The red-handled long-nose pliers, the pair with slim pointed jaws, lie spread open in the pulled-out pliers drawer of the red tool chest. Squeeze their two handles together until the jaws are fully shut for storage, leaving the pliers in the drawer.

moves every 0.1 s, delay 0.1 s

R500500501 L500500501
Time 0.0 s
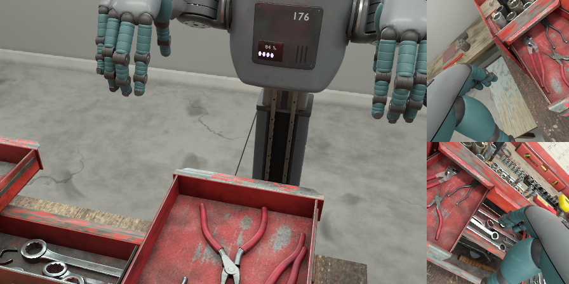C535 R479565389500600500474500403096t515488623i521606624m504606625r487607622l472604602e436544451 L553563372500600500525500597096t515512623i521394624m504394625r487393622l472396602e621542403

L497501500500502500500
L491503499500506500500
L485505498500511500500
L480507497500515500500
L477508496500517500500
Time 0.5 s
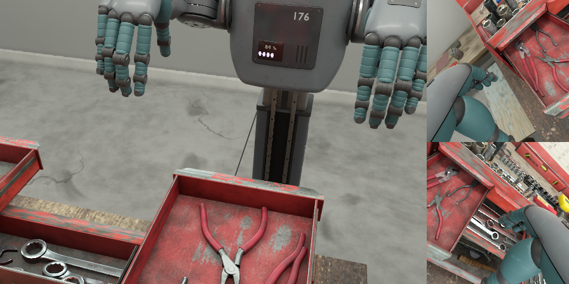C535 R479565389500600500474500403096t515488623i521606624m504606625r487607622l472604602e436544451 L547566371500600500540499592096t515512623i521394624m504394625r487393622l472396602e618543400

L475510495500518501500
R501499502 L475511495499518501500
L476512495499518500500
L476513496500518500500
L477514496500518501500
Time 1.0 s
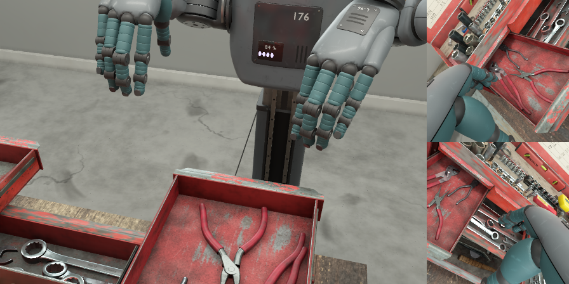C535 R479565389500600500474500403096t515488623i521606624m504606625r487607622l472604602e436544451 L533572368501600500569499573096t515512623i521394624m504394625r487393622l472396602e612548394

L478515495500519501500
L478515496500519500500e485509490
L479517496499518500500
L480518496499518501500
L481519496500518501500
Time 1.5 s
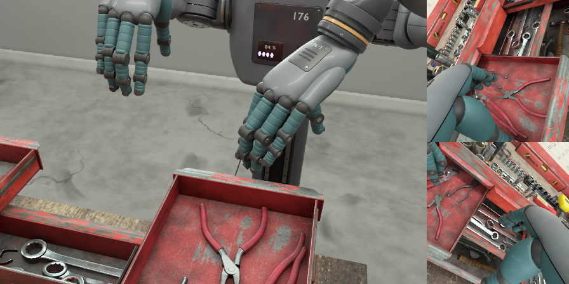C535 R479565389500600500474500403096t515488623i521606624m504606625r487607622l472604602e436544451 L520581365500600500590500544096t515512623i521394624m504394625r487393622l472396602e604554389

L482520497500518500500
L484522497500518500500
L485523497499518501500
L487523498499518501500
L489522499500517500500
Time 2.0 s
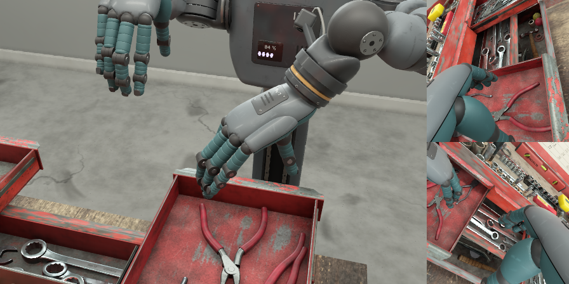C535 R479565389500600500474500403096t515488623i521606624m504606625r487607622l472604602e436544451 L512592363500600500599500514096t515512623i521394624m504394625r487393622l472396602e597561385

L492520499500515500500
L494516499500512500500
L497510500499507500500
hold
hold
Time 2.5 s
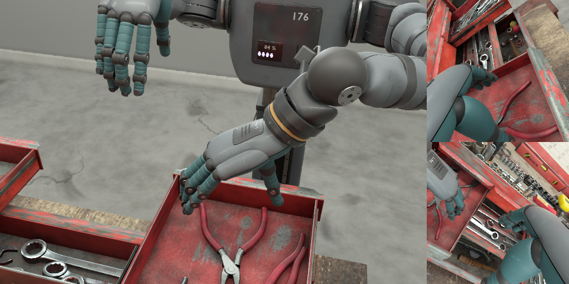C535 R479565389500600500474500403096t515488623i521606624m504606625r487607622l472604602e436544451 L508601362500600500600500493096t515512623i521394624m504394625r487393622l472396602e590568383

hold
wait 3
L502499502
hold
hold
L501500501
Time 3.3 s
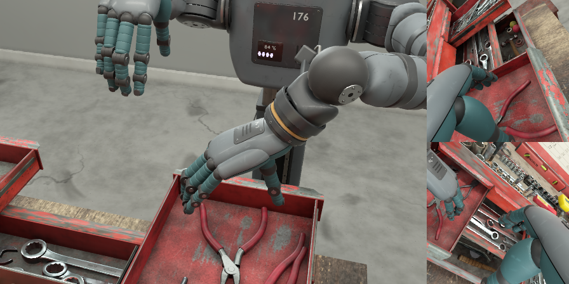C535 R479565389500600500474500403096t515488623i521606624m504606625r487607622l472604602e436544451 L508601362500600500600500493096t515512623i521394624m504394625r487393622l472396602e590568383

L501506501
L501512501501501500500e499504500
L500518500
L500521500
L500523501
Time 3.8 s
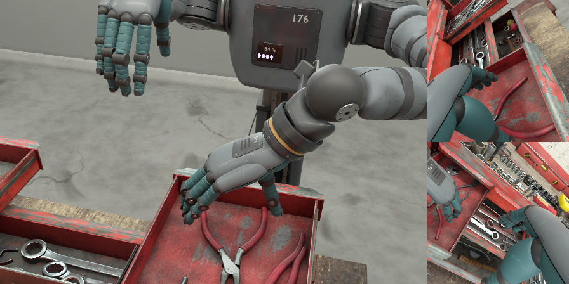C535 R479565389500600500474500403096t515488623i521606624m504606625r487607622l472604602e437544451 L508608362500600501600500492096t515512623i521394624m504394625r487393622l472396602e591571383

R501500501 L501522502
L501518502
L502513501
L501506501
hold
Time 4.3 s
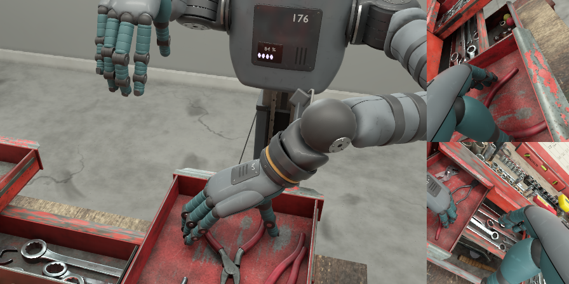C535 R479565389500600500474500403096t515488623i521606624m504606625r487607622l472604602e437544451 L508617362500600501600500492096t515512623i521394624m504394625r487393622l472396602e591575384

hold
L501500501t500498501i500502501m500503500r500503500l500502501
Lt500492501i500508501m500509500r500509500l500506503
Lt500489501i500511501m500512500r500512500l500508504
Lt500488500i500513500m500513500r500512500
Lt500501500i500498500m500513500r500512500l500505502
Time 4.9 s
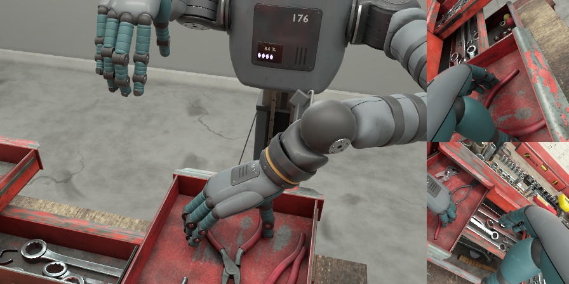C535 R479565389500600500474500403096t515488623i521606624m504606625r487607622l472604602e437544451 L508617362500600501600500492082t515502624i521406625m504404625r488405622l472403606e591575384

Lm500513500r500512500l501507503
Lm500512500r500512500l501511503
Lt500501500m500512500r500512500l500515502
Lt500491501i500504500m500499500r500495500l500500501
Lt500477502i500511502m500500499
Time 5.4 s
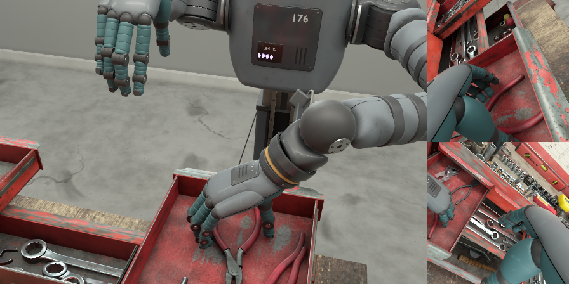C535 R479565389500600500474500403096t515488623i521606624m504606625r487607622l472604602e437544451 L508616362500600501600500492079t515504625i521401626m504420625r488421622l472417610e591575384

Lt501463498i499519501m500503499r500493500l500495499
Lt501466497i499518501m500507500
Lt501473495i500514499m500508499r500503500l500502500
Lt501474491i500521496m500519497r500508500l500506499
Lr500513500l499510499
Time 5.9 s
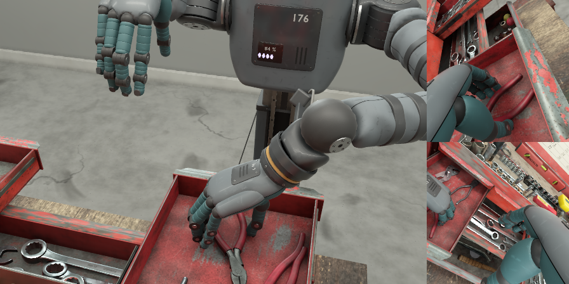C535 R479565389500600500474500403096t515488623i521606624m504606625r487607622l472604602e437544451 L508616362500600501600500492046t516479625i521416626m504420625r488416622l473417611e591575384

Lt501473491i500521496m501519497r500512500l499510498
Lt502470491i500517497m501516497
Lm501514498
Lt502470491i499514498
Lt501478495i499511499m501510498
Lt500493499i500504500m500504499
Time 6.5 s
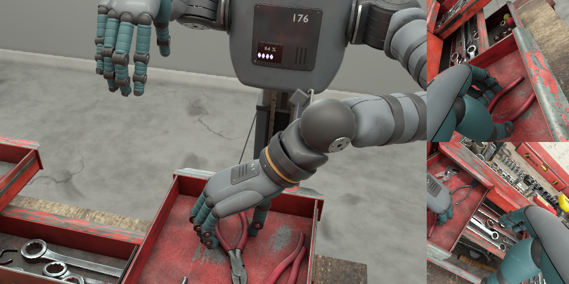C535 R479565389500600500474500403096t515488623i521606624m504606625r487607622l472604602e437544451 L508616362500600500600500492046t516482624i521419626m504423626r488428622l472427609e591575384

Lt500501500i501500500m500500499r500499500l500499500
Lt500501500i501499500m500499500r500498500l500498500
Lt500501500i500498500m500498500r500497500l500497500
Lt500502500i500498500m500498500r500497500l500497500
Lt500507500i500494500m500494500r500493500l500493500
Lt500511500i500489500m500490500r500487500l500486500
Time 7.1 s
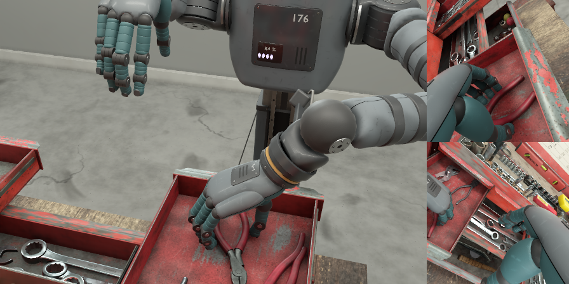C535 R479565389500600500474500403096t515488623i521606624m504606625r487607622l472604602e437544451 L508616362500600501600500492052t515485624i521416626m504421625r488425622l472423609e591575384

Lt500508500i499489499m500489500
Li499492499m500491500
Lt500503500i500497500m501491500r500495500l501498500
L501497501i500501500m501493500l501498499
L501493501t500504500i500502500m501492500r500495500l500496499
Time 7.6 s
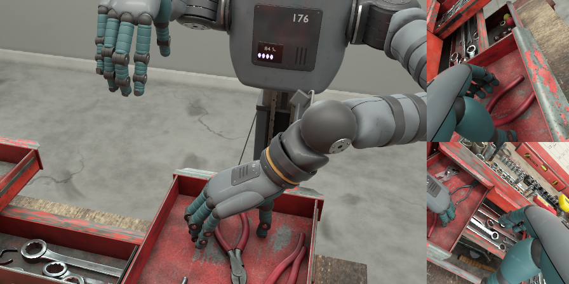C535 R479565389500600500474500403096t515488623i521606624m504606625r487607622l472604602e437544451 L508616362500600501600500492076t515496624i521404625m504406625r487410622l473410609e591575384

L501482501t500505500i501500500m500496500r500495500l500494498
L503471501i500499500m499500500r500495500
L508460501t500506500i500496500m499499500r500494500l500493497e502479501
L515453500t500503500i500498500m500500501r500496500l500497499e506476502
L525452499t500507500i500496501m500495501r500493500l500495497e510478503
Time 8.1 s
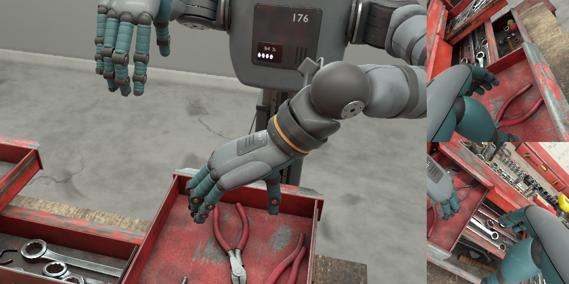C535 R479565389500600500474500403096t515488623i521606624m504606625r487607622l472604602e436544451 L511599362500600500600500492086t515503624i521402625m504402625r487402622l473402606e593566384

L532459499t500503500i500498500m500498500r500498500l500498499e516483505
L533471499t500506499i500495499m500494500r500494499l499495497
L528482499i500496499l500497499
L517492500m500497500
Lr500499500
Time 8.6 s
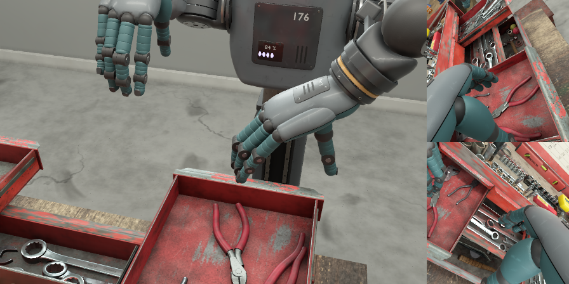C535 R479565389500600500474500403096t515488623i521606624m504606625r487607622l472604602e436544451 L525585360500600500600500492096t515510624i521396625m504396626r487396621l472397603e601561386

L500500501500500500500
hold
hold
hold
hold
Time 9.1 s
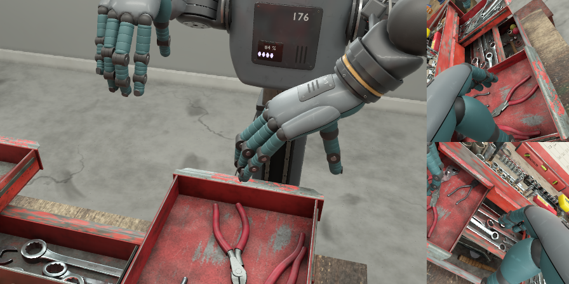C535 R479565389500600500474500403096t515488623i521606624m504606625r487607622l472604602e436544451 L525585360500600501600500492096t515511624i521396625m504396626r487395621l472397603e601561386

hold
hold
hold
hold
hold
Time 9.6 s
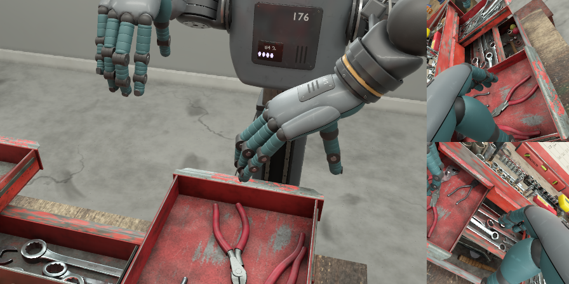C535 R479565389500600500474500403096t515488623i521606624m504606625r487607622l472604602e436544451 L525585360500600501600500492096t515511624i521396625m504396626r487395621l472397603e601561386

done
